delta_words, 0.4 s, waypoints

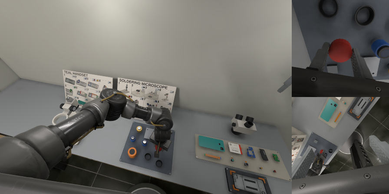R 447 255 211, 0 100 0, 55 0 -84, 110. L 78 748 257, 0 100 0, -86 0 51, 44. Base. Head 7 48. Camera 1626, 0 75 66, 100 0 0

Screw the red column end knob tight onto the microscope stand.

R left 1 up 1 tipaway 0 L left 115 up 86 away 51 ccw 4 close 2 B500500500
